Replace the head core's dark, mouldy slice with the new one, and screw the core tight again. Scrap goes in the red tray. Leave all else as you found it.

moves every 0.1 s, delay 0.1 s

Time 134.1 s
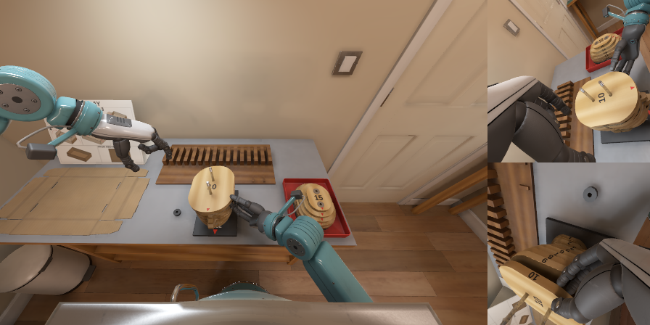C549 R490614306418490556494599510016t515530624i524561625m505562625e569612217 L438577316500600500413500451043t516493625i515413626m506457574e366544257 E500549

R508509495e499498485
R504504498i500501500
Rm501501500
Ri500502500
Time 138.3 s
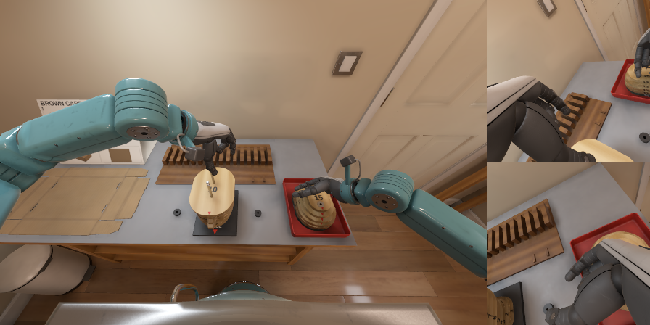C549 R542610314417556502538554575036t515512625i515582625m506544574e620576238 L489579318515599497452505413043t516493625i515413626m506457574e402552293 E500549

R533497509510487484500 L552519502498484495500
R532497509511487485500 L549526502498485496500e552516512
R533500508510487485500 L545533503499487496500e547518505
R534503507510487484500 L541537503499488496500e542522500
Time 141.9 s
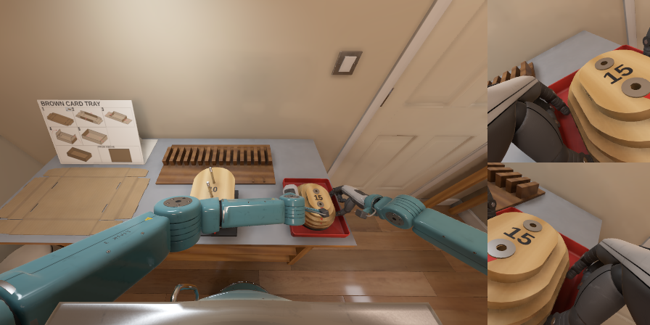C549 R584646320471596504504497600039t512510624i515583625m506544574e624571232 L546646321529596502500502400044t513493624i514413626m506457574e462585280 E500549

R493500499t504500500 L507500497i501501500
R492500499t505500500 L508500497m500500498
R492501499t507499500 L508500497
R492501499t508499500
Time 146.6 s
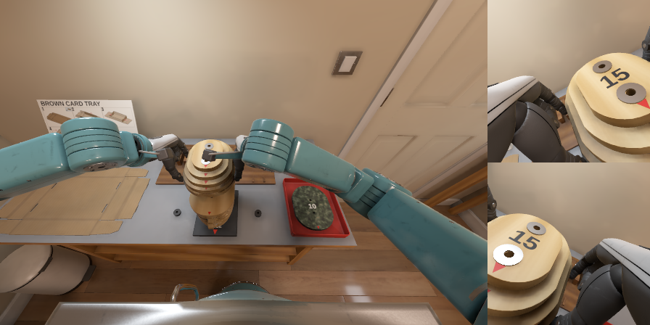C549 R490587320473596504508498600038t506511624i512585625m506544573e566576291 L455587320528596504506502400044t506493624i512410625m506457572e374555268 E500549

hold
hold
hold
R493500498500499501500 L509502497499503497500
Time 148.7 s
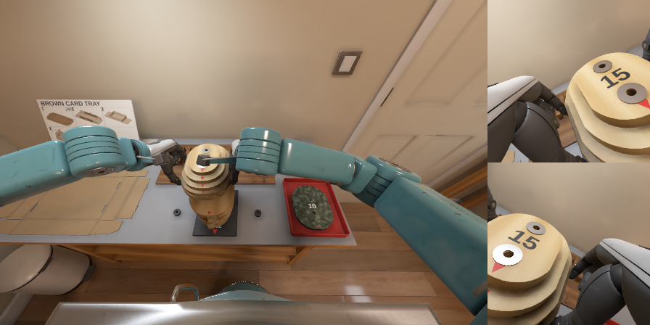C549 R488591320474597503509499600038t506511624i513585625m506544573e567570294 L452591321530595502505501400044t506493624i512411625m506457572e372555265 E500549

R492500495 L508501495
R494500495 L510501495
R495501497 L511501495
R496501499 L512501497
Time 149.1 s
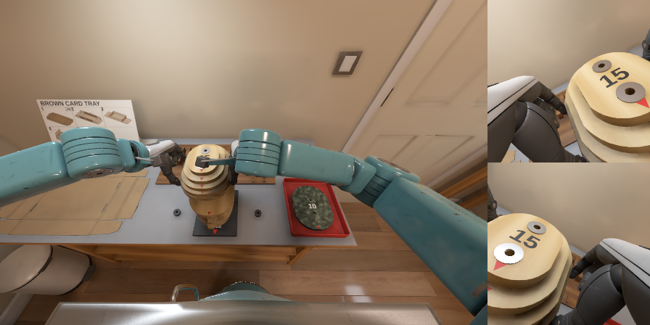C549 R488591319474596504509499600038t506512624i512586625m506544573e568570294 L453591320530595502505501400044t506492624i512410625m506457572e373556265 E500549

R496500500 L512501499
R495500501 L511501500
R493500502 L509501500
R491500501 L507501500
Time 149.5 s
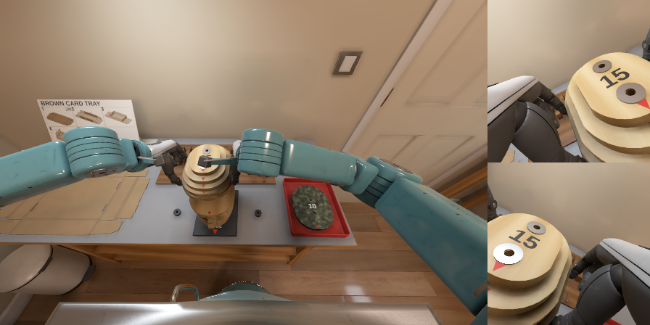C549 R489591319474596503509499600038t506511624i512585625m506544573e568570294 L454591320530595502505501400044t506493624i512410625m506457572e373556266 E500549

R490500500 L506501500
R489501499 L505501498
R491501498 L507502497
R493501496 L509502496
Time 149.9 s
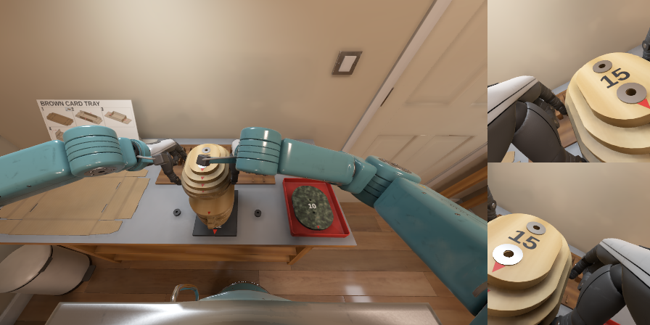C549 R488591320474596504509499600038t506511624i512585625m506544573e567570294 L453591321530595502505501400045t506493624i512411625m506457572e372556265 E500549

hold
hold
hold
R494501500 L510501499
R494501502 L510501501
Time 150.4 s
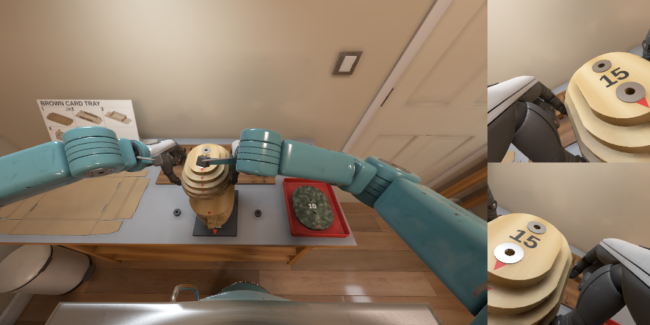C549 R488591319474596504509499600038t506512624i512586625m506544573e568570294 L453591321530595502505501400044t506493624i512410625m506457572e373556265 E500549

R492500502 L507501500
R489500499 L505501498
R489501496 L505501495
R490501494 L506501493
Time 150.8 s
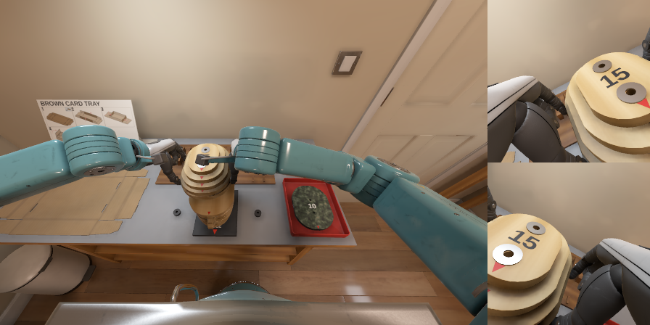C549 R487591320474596504509499600038t506511624i512585625m506544573e567570294 L452591321530595502505501400044t507493624i512410625m506457572e372556264 E500549

R493501493 L509501492
R495501493 L511501493
R498501496 L513501495
R498501499 L514501498
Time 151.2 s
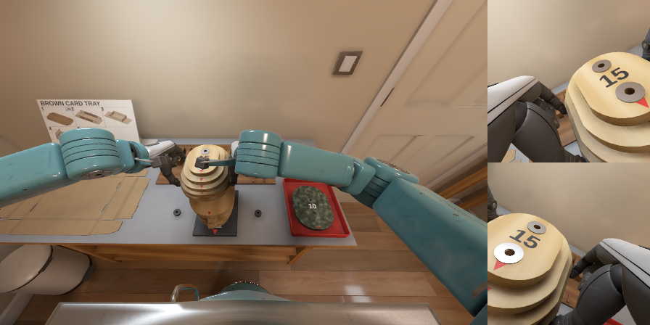C549 R488591318474597503509499600038t506512624i512586625m506544573e568571293 L453592319530595502505501400044t506492624i512410625m506457572e372556265 E500549

R497499502 L513499501
R496498504 L512498502
R494498504 L510499503
R492498504 L508499503
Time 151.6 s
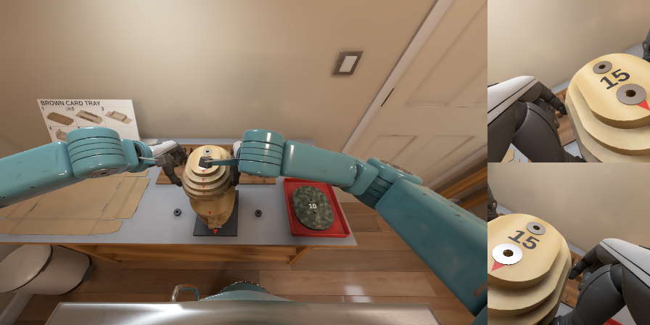C549 R489592319474597503509499600039t507509624i513583625m506544573e569571293 L454592320530596502505500400045t505494623i512412625m506457572e374557266 E500549

R490498502 L506499501
R488498500 L505498499
R490498499 L507499498
R493499498 L510499497
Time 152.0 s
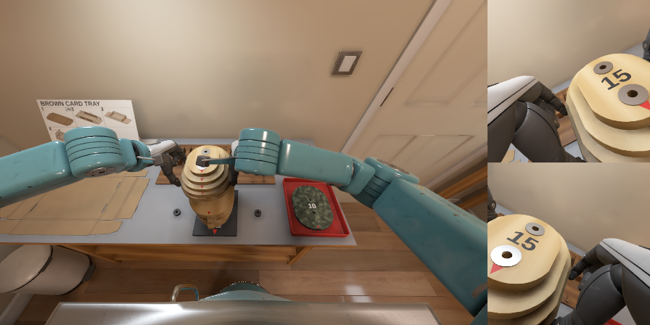C549 R488592319474597503509499600040t506509624i513583625m506544573e567571294 L453592320530595502505500400046t506495624i512412625m506457572e373556265 E500549

R494499498 L510499497
hold
hold
R491501496503499500500e495494503 L507505496503502496500
R490504495506499498500e492491505 L506510495505503494500
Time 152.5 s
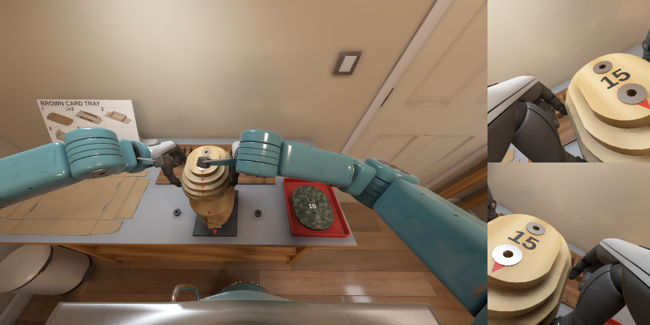C549 R488592319474597503509499600039t506510624i513584625m506544573e568571293 L453592320530595502505500400046t506494624i512411625m506457572e373556265 E500549

R490506495e494493504 L506511495504503495500
R491506497e497496502 L507508496
R492504498e497497501 L508505497
hold
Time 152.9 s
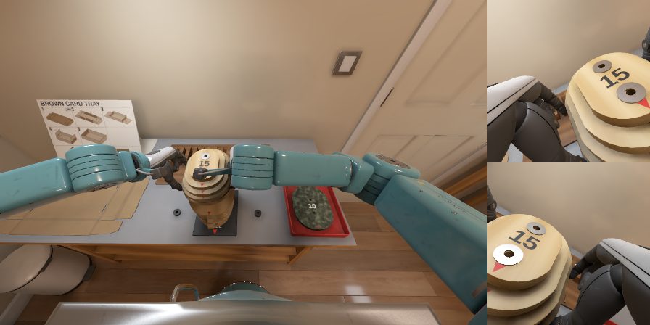C549 R488595318478597508510494599039t506511624i512585625m506544573e567568295 L452596319533594506504505400045t507493624i512410625m506457572e370558260 E500549

hold
hold
R491502498 L507502497
R491506498 L507506497
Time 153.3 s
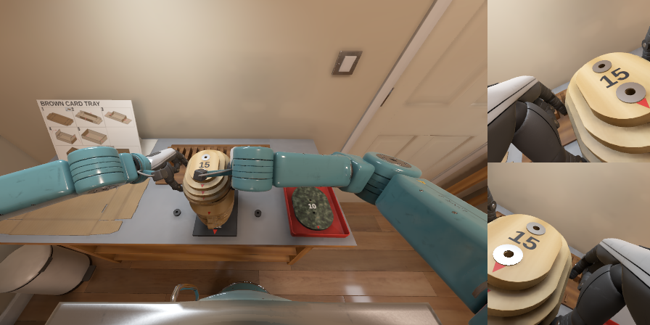C549 R488596318478597508510494599039t506511624i512585625m506544573e567568295 L452598319533594506504505400045t507493624i512410625m506457572e370558260 E500549

R491508498 L507508497
R492507499 L507507498
R491505498 L507504498
R491501498
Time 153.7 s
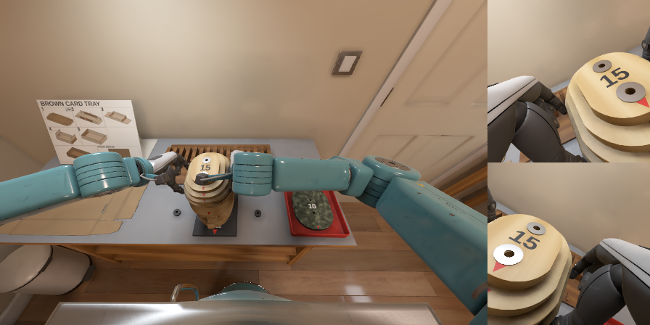C549 R488599318478597508510494599039t506511624i512585625m506544573e568570294 L452601319534594506504505400045t507493624i512410625m506457572e371559259 E500549

L507500497
hold
R491499498
R492502498 L508502498
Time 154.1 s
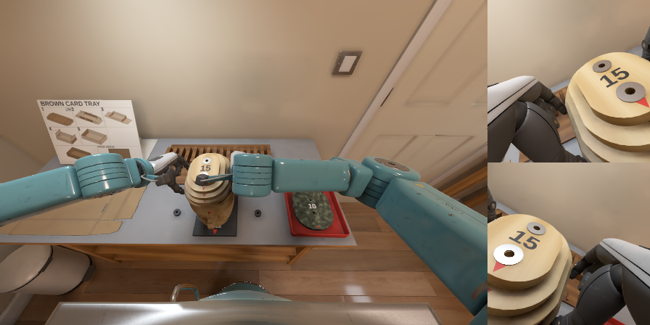C549 R488599318478597508510494599038t506511624i512585625m506544573e568570294 L452601319534594506504505400045t507493624i512410625m506457572e371560259 E500549

R492505498 L508505498
R492506499 L508507497
R492506499 L508506497
R492504498 L508504497
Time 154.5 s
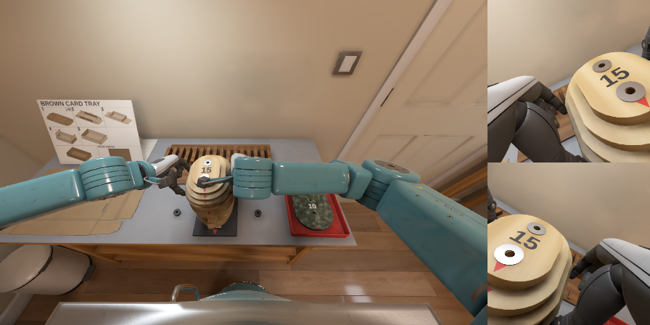C549 R488602318478597508509494599038t506511624i512585625m506544573e568571293 L453604319533594506504505400045t507493624i512410625m506457572e371561259 E500549

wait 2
L508498498
hold
R492500498 L508500498
R492503498 L508502498
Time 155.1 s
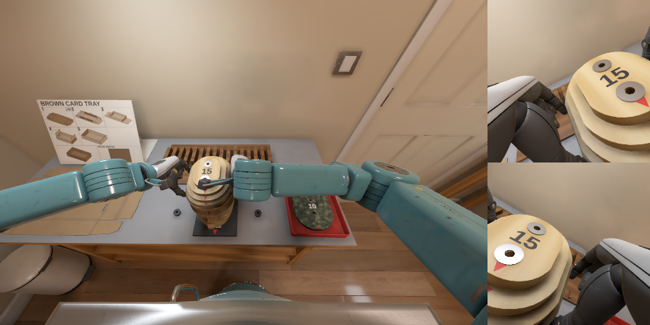C549 R488603318478597508509494599038t506511624i512585625m506544573e568572293 L453605319533594506504505400045t507493624i512410625m506457572e371561259 E500549

R492506498 L508505498
R492506498 L508506497
R492503498 L508504497
hold
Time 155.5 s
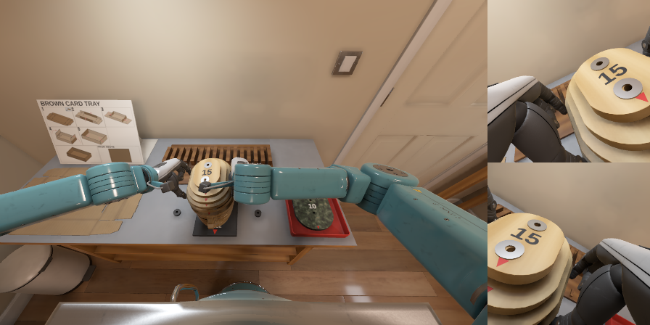C549 R488606318478597508509494599038t506511624i512585625m506544573e569573292 L453608319533594506504505400045t507493624i512410625m506457572e371562259 E500549

hold
hold
hold
R491497498 L507497497
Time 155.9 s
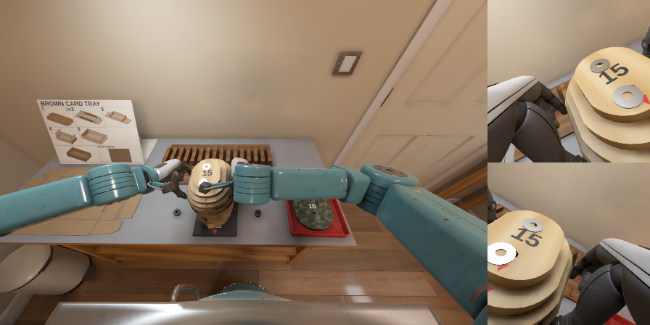C549 R488606318478597508509494599038t506511624i512585625m506544573e569573292 L453608319533594506504505400045t507493624i512410625m506457572e371562259 E500549

R491495498 L507495497
R491493498 L507493497
R491491498 L507491497
R492491499 L508491498500502499500
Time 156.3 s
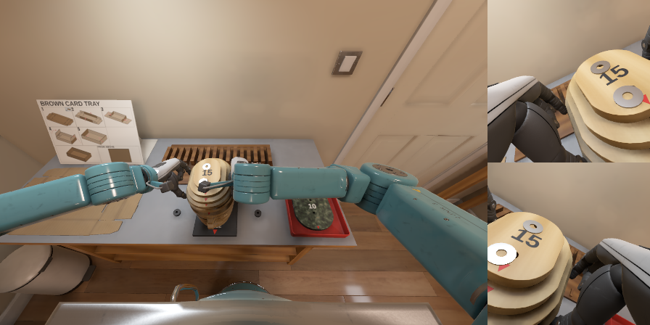C549 R488605318478597508510494599038t506511624i512585625m506544573e568573292 L452606319533594506504505400045t507493624i512410625m506457572e371562258 E500549

R495495501497498506500 L511491501496502502500
R498500504494498509500 L514492504493502505500
R498501504495499508500 L514494503495502504500e512499522
R496500502498499504500
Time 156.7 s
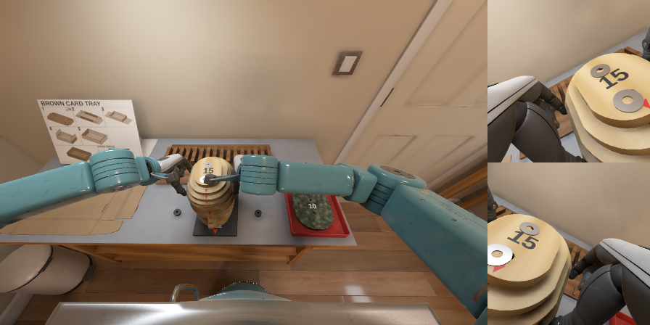C549 R489605319471596502509501600039t506510624i513584625m506544573e573574291 L453604320527596500505499400046t506495624i512411625m506457572e375561265 E500549

R495501500 L511500499
R495503500 L511503499
R495504500e499500501 L511505499
R495504501 L511505499
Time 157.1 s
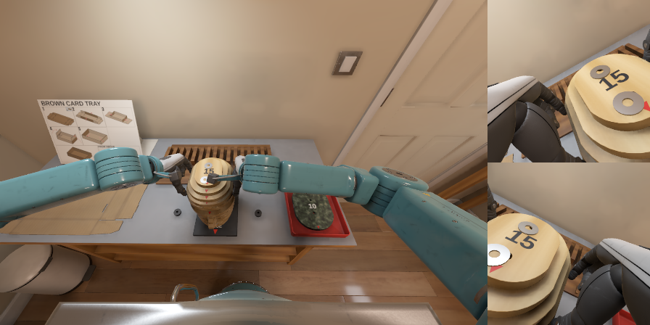C549 R489606319471596501509501600039t507509624i513584625m506544573e573574291 L454606320526597500505499400046t506495623i512411625m506457572e375562265 E500549

R495502501
R495500500500499502500 L511500499
hold
hold
R492499498504499497500 L508504496504502494500
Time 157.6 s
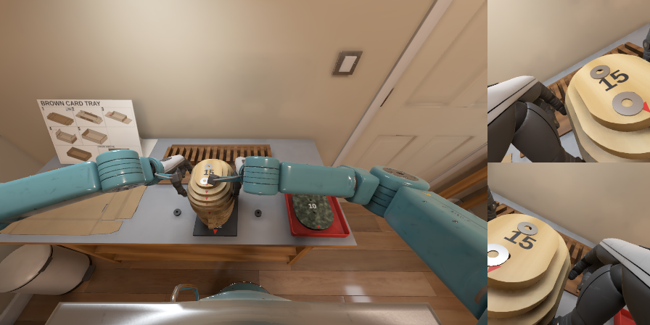C549 R489607319471596501509501600039t507509624i513583625m506544573e574574291 L454606320526597500505499400046t506495623i512411625m506457572e375562265 E500549

R490499495508499494500 L506508494507502490500
R490501496506499496500 L506509494506503492500
R491503497 L508505496
R493504499 L509503498500502498500
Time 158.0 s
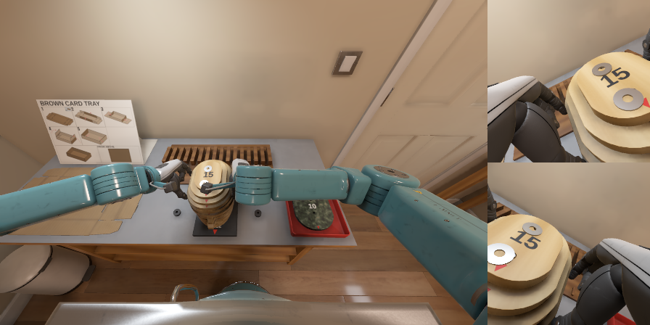C549 R488608318478597508509494599039t506510624i513584625m506544573e569574291 L453610319533594506504505400045t507494624i512410625m506457572e372563259 E500549

R494504499499498503500 L509503498499502499500
R494504499 L510502498498502500500
R494504500498499504500 L510502499498502500500
R494504500 L510502499498502500500
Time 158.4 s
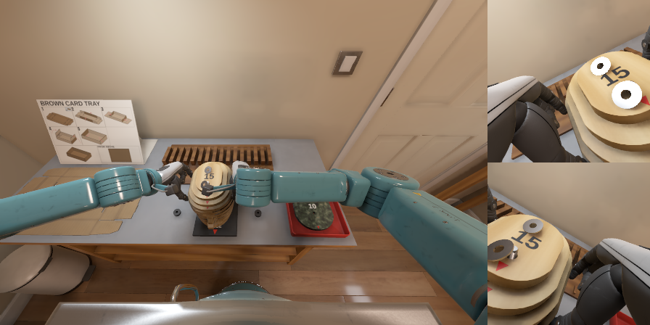C549 R488610318477597507509495599039t506511624i513585625m506544573e571575290 L453611320531595504504503400045t506494624i512410625m506457572e373564260 E500549

R494504499499499504500 L510502498
R493502499 L509502498
R493502499 L509503498
R494502499 L508503498
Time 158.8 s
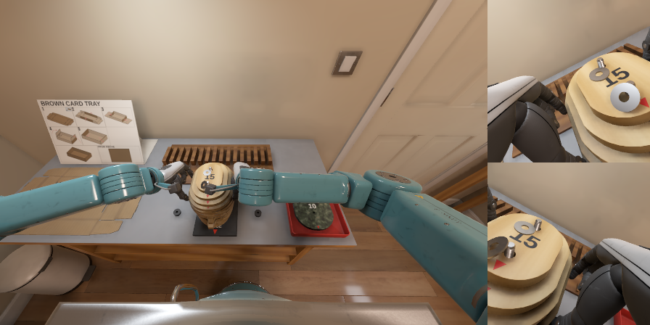C548 R488612319474596505510497600039t506511624i513585625m506544573e571576290 L453612320530595503504502400045t506494624i512410625m506457572e373564261 E500549

L506503498
R496502499 L505502498
R497502499 L503502498
R498502499 L501502498
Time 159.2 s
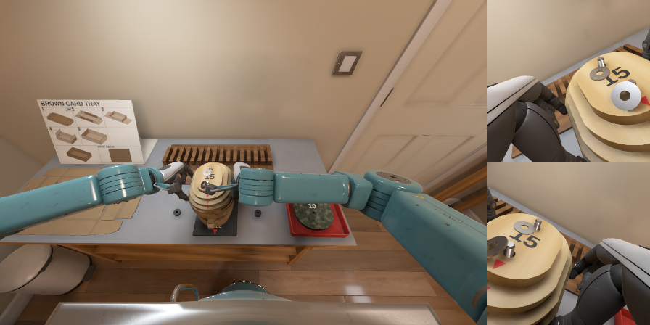C549 R488612319474596505509497600039t507511624i513585625m506544573e572576290 L453612320531595503504502400046t507494624i512410625m506457572e373564261 E500549

R498501499 L501502498
hold
Rm500500499 L502502498
hold
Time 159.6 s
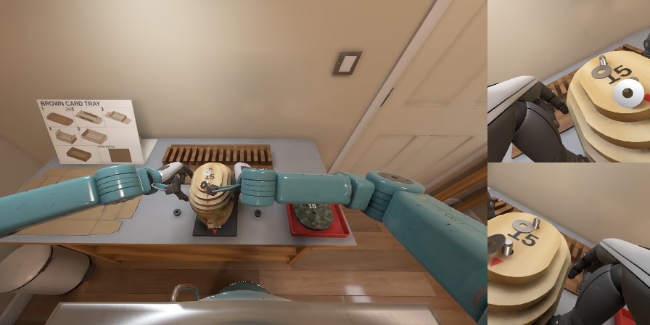C549 R489612318473596505509497600039t509510624i514585625m506544573e573576289 L452612320531595503503502400046t510494624i514410625m506457572e372563259 E500549

hold
R495501500 L505501499
R492501500 L508501499
R490501499 L510501498
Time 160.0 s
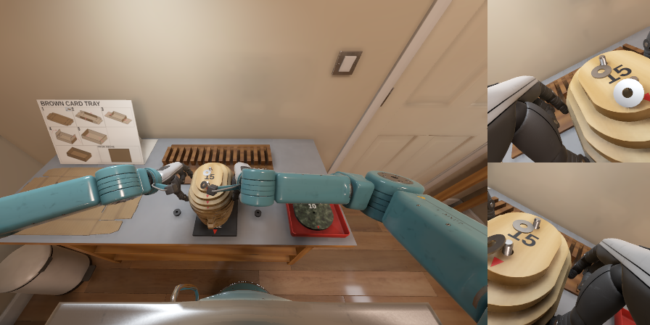C549 R489612319474596505509497600039t508510624i513585625m507544572e572576289 L452612320531595503503502400046t510494624i514410625m506457572e372563260 E500549

R489501499 L511502498
hold
hold
R491499499 L510499498
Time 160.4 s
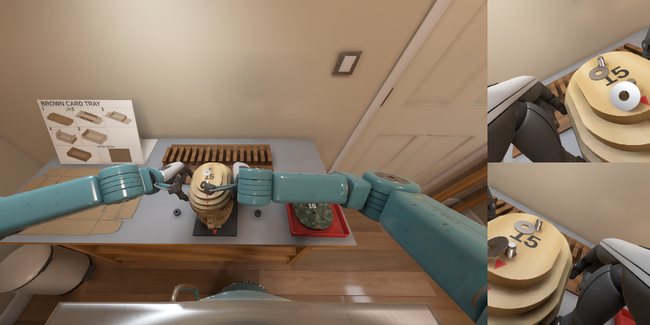C548 R488612319474596505510497599039t506510624i513585625m507544572e571577290 L453612320530595503504502400046t507494624i512410625m506457572e373564261 E500549

R491496499e495496503 L510496498
R491493499 L509494498
R491492499 L509493498
R491493499 L510494498
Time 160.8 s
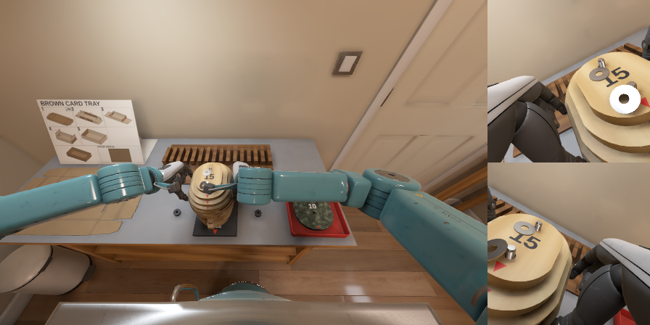C549 R488611319475597505510498599039t506510624i513585625m507544572e571575290 L453611320530595503504502400046t507494624i512410625m506457572e373564261 E500549

hold
R491499499 L509499498
R491502499 L509502498
R491504498 L509505498
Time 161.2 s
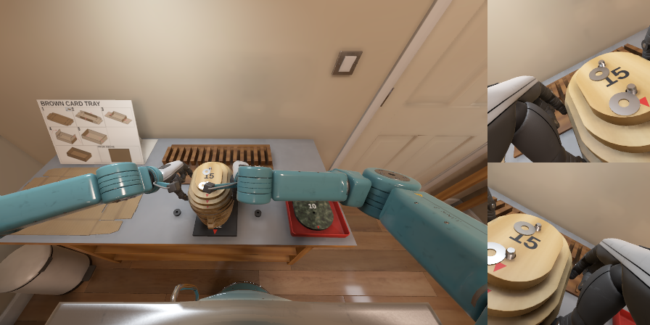C549 R488611319475597505510497599039t505510624i513585625m507544572e571576290 L453611320530595503505502400046t507494624i512410625m506457572e373564261 E500549

R491504499500498502500 L509505498
R492502499
R493502499 L507502498
R495501499 L506502499
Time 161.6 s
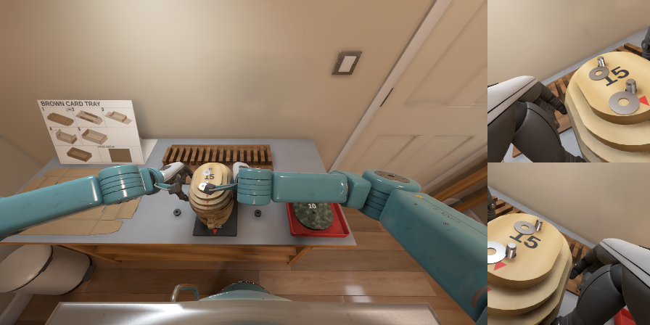C548 R488612319474597505510497599039t506510624i513585625m506544572e571576290 L453612320530595503504502400046t507494624i512410625m506457572e373564261 E500549

R496501499 L504502498
R497501499 L503502498
R498501499 L503501498
L503501499
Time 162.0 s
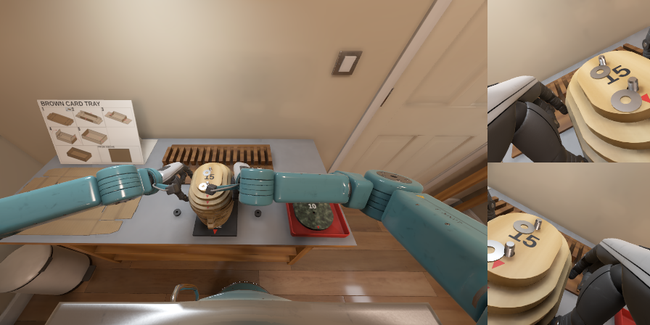C549 R488612319474596505509497600039t508510624i513585625m506544572e572576290 L452612320531595503503502400046t509494624i513410625m506457572e372564260 E500549

R497501499
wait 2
R495501499 L506501498
R493501499 L508501498
R491501499 L509501498
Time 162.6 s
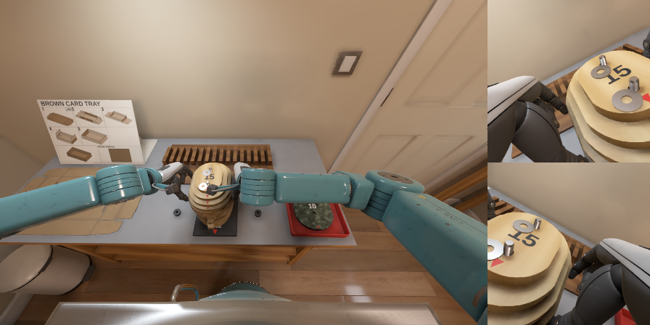C549 R488612319474596505508497600039t508510624i513585625m506544572e572576290 L452612320531595503503502400046t509494624i513410625m506457572e372564260 E500549

R490501499 L510501499
L510501499
R491501499
hold
